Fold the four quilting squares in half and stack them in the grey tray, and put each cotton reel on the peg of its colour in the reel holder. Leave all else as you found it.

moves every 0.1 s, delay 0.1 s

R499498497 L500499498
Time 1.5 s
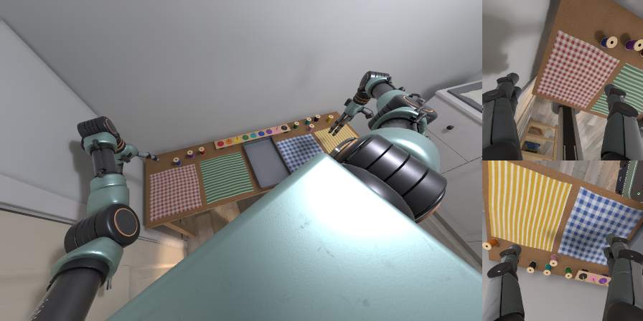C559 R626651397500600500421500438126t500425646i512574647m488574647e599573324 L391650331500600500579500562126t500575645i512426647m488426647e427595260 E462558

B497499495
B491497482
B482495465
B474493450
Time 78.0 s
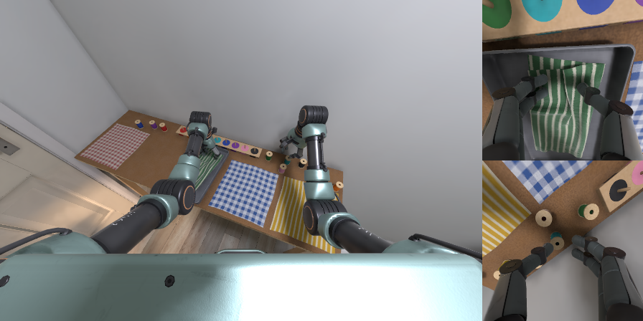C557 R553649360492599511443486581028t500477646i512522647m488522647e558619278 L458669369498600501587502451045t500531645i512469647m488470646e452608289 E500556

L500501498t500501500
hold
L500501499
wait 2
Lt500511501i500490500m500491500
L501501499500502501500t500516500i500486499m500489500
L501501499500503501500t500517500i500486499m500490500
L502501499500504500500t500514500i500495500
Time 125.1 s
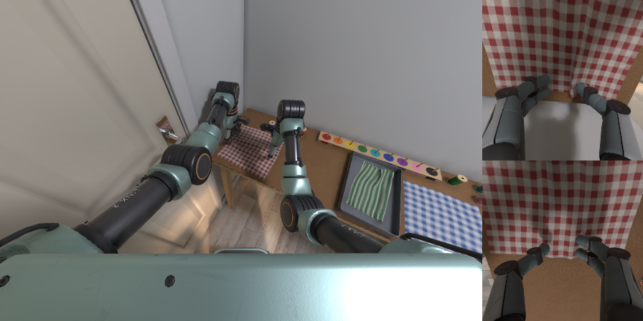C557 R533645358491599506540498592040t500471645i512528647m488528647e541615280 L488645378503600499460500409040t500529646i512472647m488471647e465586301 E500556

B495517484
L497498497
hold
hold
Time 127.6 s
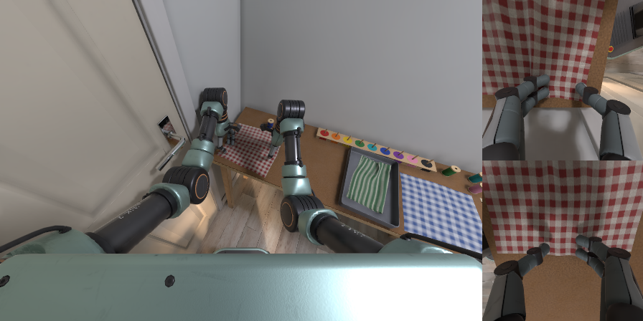C557 R533645358491599506540498592040t500471645i512528647m488528647e542615280 L482645365511599488459493409040t500529646i512472647m488471647e463599294 E500556

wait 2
L500499499
L501501499
L501502499
L500502499
L500502498
L500502498
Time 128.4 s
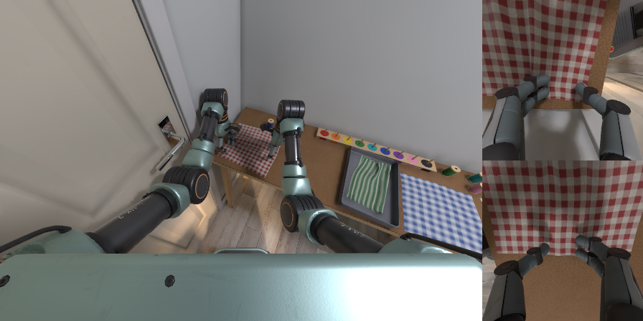C557 R533645358491599506540498592040t500471645i512528647m488528647e542615280 L483646365511599488459493409040t500529646i512472647m488471647e463599294 E500556

L500502498
hold
L500501499
L500502499
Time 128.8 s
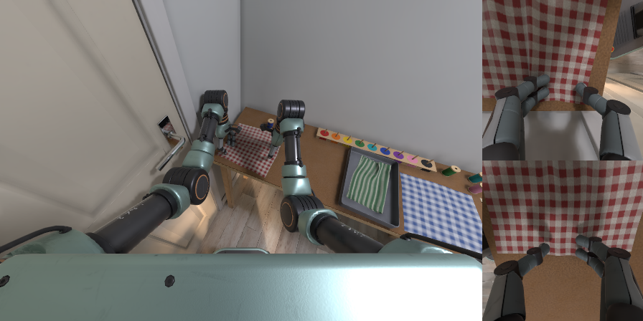C557 R533645358491599506540498592040t500471645i512528647m488528647e542615280 L483647364511599488459493409040t500529646i512472647m488471647e463600293 E500556

L500503498
hold
L500502498
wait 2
L499502497
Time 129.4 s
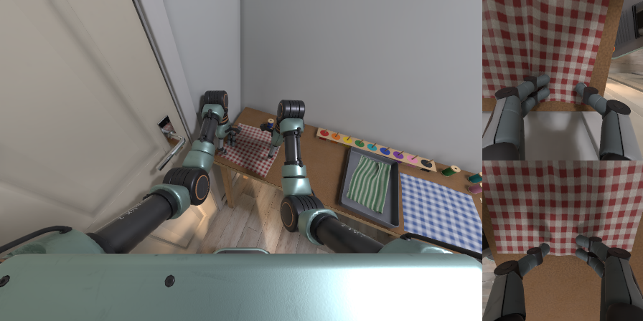C557 R533645358491599506540498592040t500471645i512528647m488528647e542615280 L483648365511599488459494409039t500529646i512472647m488472646e463600293 E500556

L499502496498500499500
L498502494
L497502492497499499500
L496502491497499499500m500502500
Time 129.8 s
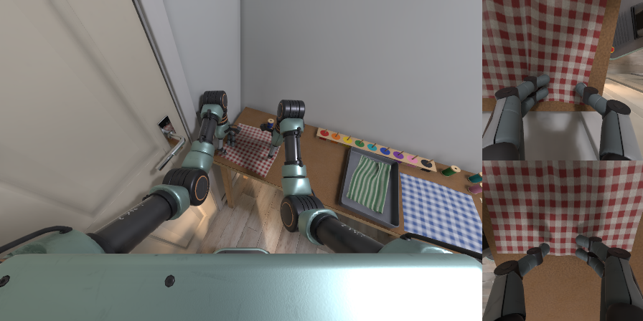C557 R533645358491599506540498592040t500471645i512528647m488528647e542615280 L483647364512598488460494409041t500529646i512472647m488469647e462600293 E500556

L496503490497500499500m500505500
L496503489497500499500m500508500
L496503489496500499500m500510500
L496503490496500499500m500512499
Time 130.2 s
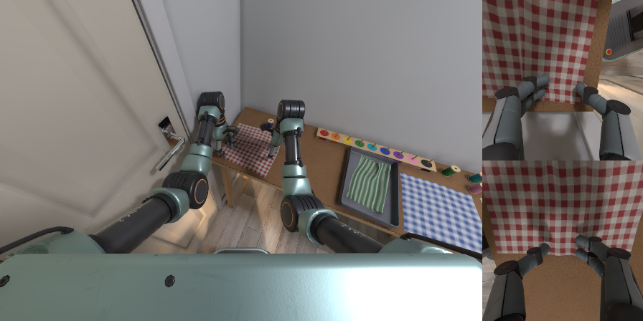C557 R533645358491599506540498592040t500471645i512528647m488528647e541615280 L481647361514598486460493409043t500529646i512472647m488465647e462602291 E500556

L497503492m500513499
L497503493m500513498
Lm500512498
L499502496498499500500
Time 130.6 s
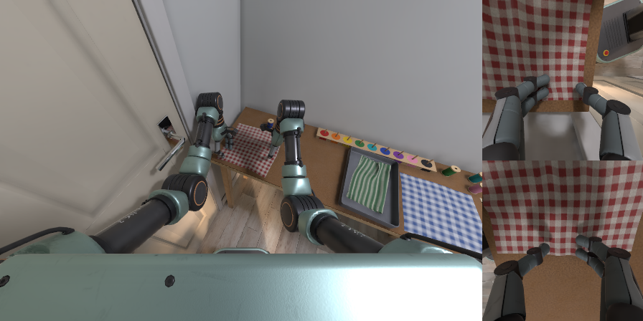C557 R533645358491599506540498592040t500471645i512528647m488528647e542615280 L480647359515598484460492409040t500529646i512472647m488472647e461604291 E500556

hold
hold
Lm500503500
L499499498m500502500
L499496498m500501500
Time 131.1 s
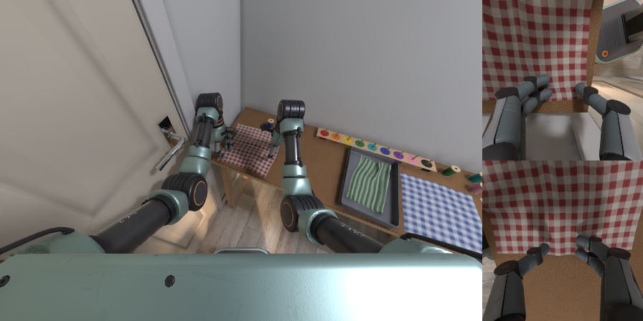C557 R533645358491599506540498592040t500471645i512528647m488528647e542615280 L480647359515597483460491409037t500529646i512472647m488477646e461604291 E500556

L499493498501500498500m500499500
L500490498505500494500m500497501
L499491498506500493500m500495501
L499492498505500494500
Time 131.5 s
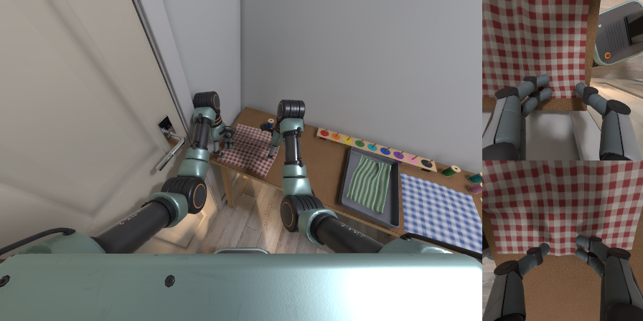C557 R533645358491599506540498592040t500471645i512528647m488528647e542615280 L481645358521597488460497408038t500529646i512472647m488476646e460605289 E500556

L497493501504500497500m500497500
L496494504502500500500
L498495509500500503500
L501496514499500506500
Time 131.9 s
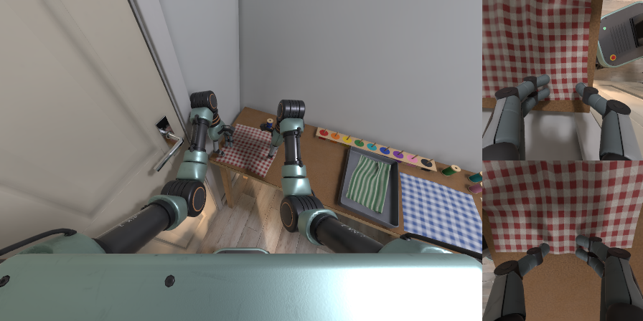C557 R533645358491599506540498592040t500471645i512528647m488528647e540615280 L481643360523597491460501409039t500529646i512472647m488472647e459607288 E500556

L506499518499500507500
L509499519499500507500
L511498518500500507500
L510499516503500507500
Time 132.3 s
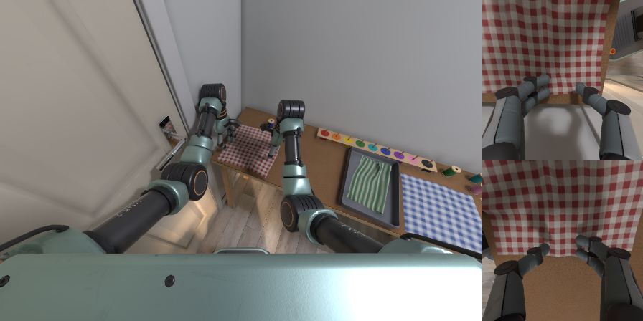C557 R533645358491599506540498592040t500471645i512528647m488528647e542615280 L484642368513598489460495409039t500529646i512472647m488472647e462597295 E500556

L508501515506500506500
L507503515506500504500
L506504513505501503500
L505503509505501503500
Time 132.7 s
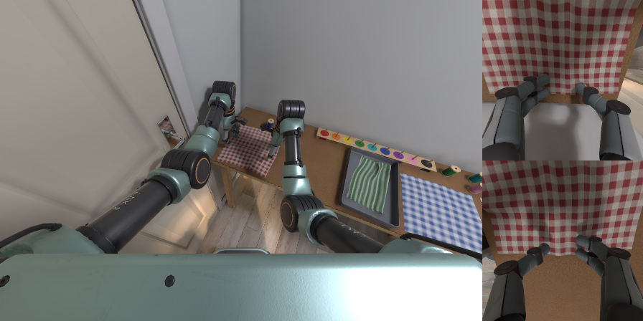C557 R533645358491599506540498592040t500471645i512528647m488528647e542615280 L487644375505600495460497408039t500529646i512472647m488472647e464589300 E500556

L503502505
hold
hold
hold
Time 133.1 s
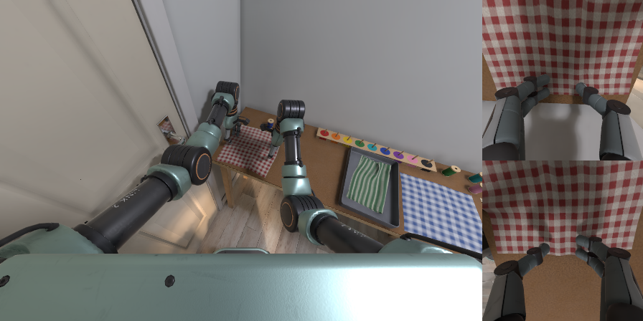C557 R533645358491599506540498592040t500471645i512528647m488528647e541615280 L488645378503600498459500409039t500529646i512472647m488472647e465586301 E500556

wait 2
R500501500 L500501498501499501500
R500504501 L499503497
R500505501500500499500 L500504497501500500500
R500505501 L499505498501500500500
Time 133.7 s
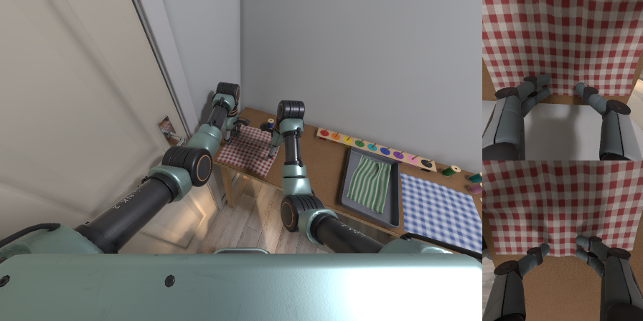C557 R533646358491599506540499592040t500471645i512528647m488528647e542615280 L488646377502600499460500408039t500529646i512472647m488472647e466587301 E500556

R499504501 L499504498
R499503500 L499503498
R499503499 L500503498
R499503499 L500503498
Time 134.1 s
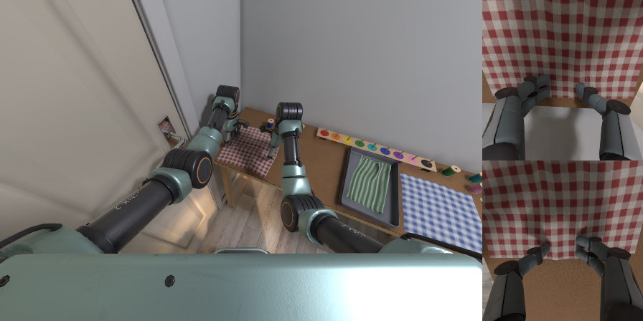C557 R533648359492600505540498592039t500471645i512528647m488528646e542615280 L488648377502600500460501408039t500529646i512472647m488472647e466588300 E500556

R499504499 L500503499
L500504499
L500504499500500500500
Rt500499501m500500501
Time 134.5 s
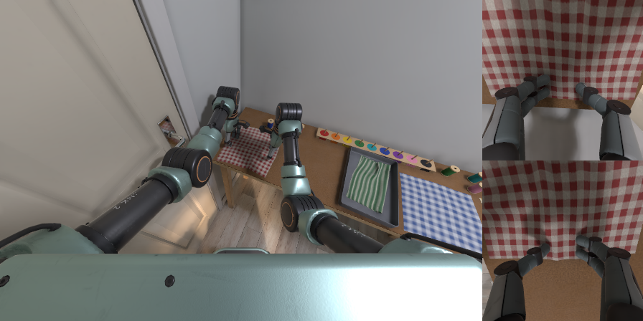C557 R533649359492600506540498592039t500472645i512528647m488528646e542615281 L488649378502600500460501408039t500529645i512472647m488472646e466588301 E500556

Li500499500
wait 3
Rm500501501
hold
Rt500499501
hold
Rt500504500i500495500m500496500 Lt500496500i500504500m500504500
Rt500511500i500488500m500488500 Lt500488500i500511500m500512500
R499504499t500510497i500493498m500493498 Lt500496500i500502500m500502500
R500504499t500521493i500487496m500484496 Lt500488497i500507498m500508498
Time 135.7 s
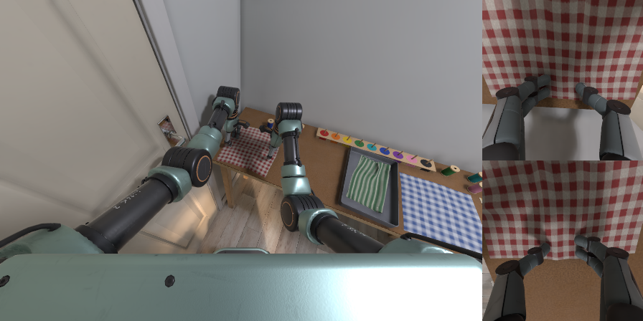C557 R533648360492600506540498592036t500472646i512524647m488527647e542615281 L488648378502600500460501408037t500528646i512475647m488473647e465587302 E500556

R499503498t500525489i500482493m500476492 L500504499t500478492i500514495m500516495
R499503498t500519492i500485495 L500503499t500472488i500519493m500521493
Rt500512495i500489496m500485495 Lt500479491i500515495
R500500498t500504500i500495499m500493499 Lt500489496i500510497m500513496
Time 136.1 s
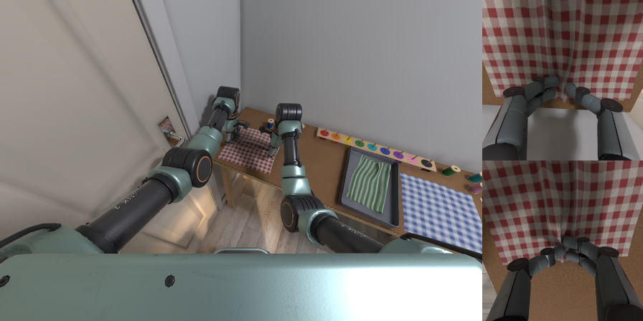C557 R533649359492600506540498592000t500497638i512508642m488509642e542615280 L488649377502600500460501408004t500509640i512489643m488486643e466588300 E500556

R500501498t500500502i500498501m500497501 L500500498t500495500i500506499m500505500
R500502499t500497503i500500501m500499501 L500502498t500498501i500505500m500503501
R500503499t500496503i500501501m500500501 Lt500500501i500503500m500501501
Rt500495504i500502502m500501502 Lt500502502i500501501m500499501
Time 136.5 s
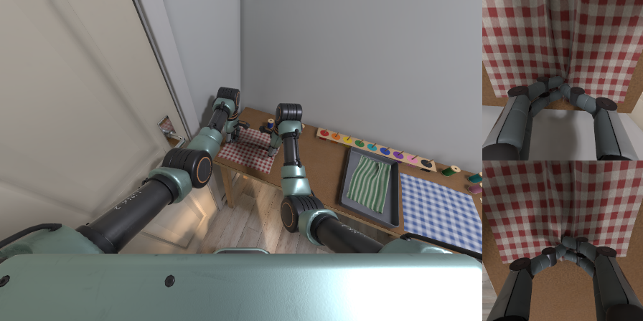C557 R533649359492600506540498592000t500496640i512508643m488508643e542615280 L488649378502600500460501408000t500505640i512492643m488493643e466588301 E500556

Rt500494504i500503502m500502502 Lt500503503i500499502m500498502
Rt500495503 Lt500504503i500498502m500497502
Rm500503502 Lt500504502m500496502
Rt500496502i500502501 Lt500503502m500496502
Rt500498501i500501501m500502502 L499503498t500502501i500499501m500497501
Rt500505498i500496499m500497500 Lt500495498i500504499m500503499
Rt500513494i500489496m500490497 Lt500487494i500510496m500509497
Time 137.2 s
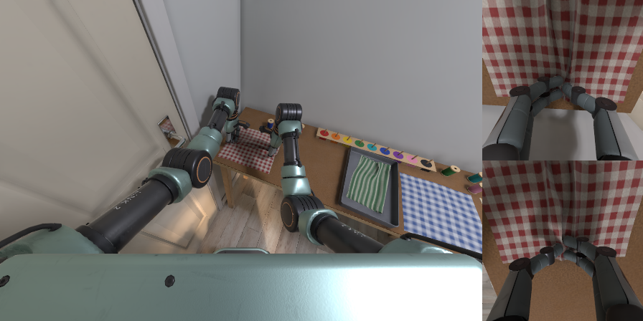C557 R533649359492599506540498592000t500492643i512510645m488508644e542615280 L488649378502600500460501408000t500508643i512492644m488493644e466588301 E500556

Rt500517490i500485493m500486494 Lt500483491i500514494m500512495
Rt500517491m500486495 L499504498m500512495
hold
L499503497
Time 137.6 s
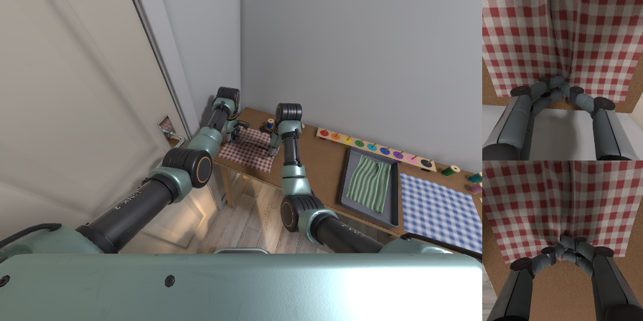C557 R533649360492599506540498592000t500494642i512506644m488507643e542615280 L488649378502600501460501408000t500506642i512494644m488494643e466588301 E500556

Rt500516491
Lt500484491
R499503498i500487494
L499504498
Lm500512495
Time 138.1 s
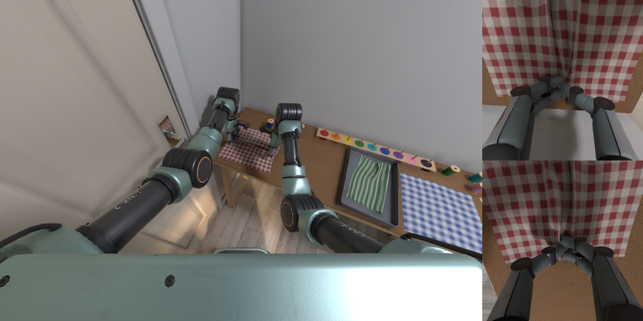C557 R533649359492600506540498592000t500495642i512506644m488507644e542615280 L488649378502600501460502408000t500505642i512493644m488494644e466588301 E500556

Rm500486494
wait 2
R500501499t500517491 L499502497
R500495499e501492500 L499495497e499490501
R500485499e501482499 L499485498i500514494e499480501
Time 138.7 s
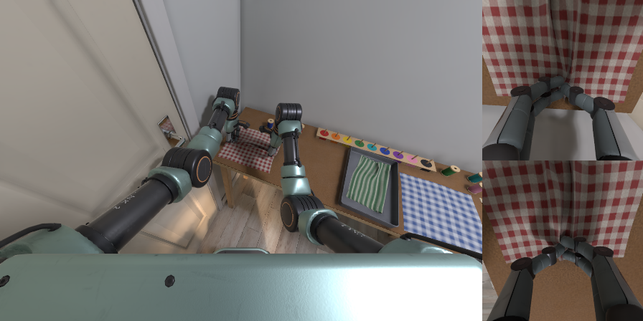C557 R533649359492600506540498592000t500495643i512505644m488506644e542614280 L488649378502600500460501408000t500505642i512494644m488495644e466587301 E500556

R500477498m500486494e500477500 L499477498e499475501
R500476498t500517490i500487494e500477501 L499475497m500512494e499475501
R500480498e500479501 L500480497e499476502
R500488499e501486501 L500488499t500484491e499483503
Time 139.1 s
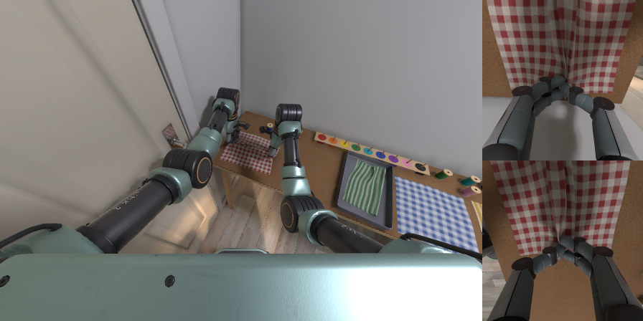C557 R533649359492600506540498592000t500495643i512505644m488506644e542615279 L488650377502600500460501408000t500505642i512495644m488495644e466588300 E500556

L499496499
hold
Li500513494
hold
